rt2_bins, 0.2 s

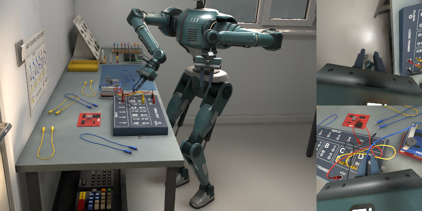R 519 79 92, 71 -2 -71, -3 -100 0, 10. L 385 434 185, 12 9 -99, 57 -82 -1, 26. Base. Camera 1437 1415 628, -58 -73 -36, -79 61 4

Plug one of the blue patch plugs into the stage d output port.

0 128 128 128 128 128 128 255 128 128 128 128 128 128 196 128 128 128
